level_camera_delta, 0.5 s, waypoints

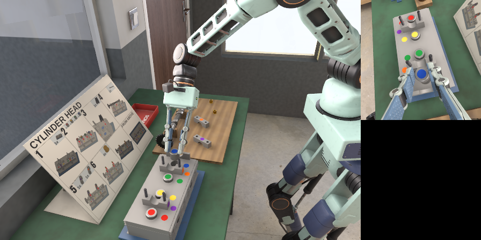R -49 549 671, -18 79 -58, -96 -1 30, 28. Base. Camera 688, -3 56 83, 100 6 0

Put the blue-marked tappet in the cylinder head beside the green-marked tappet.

R499524501500500500491 B500500500
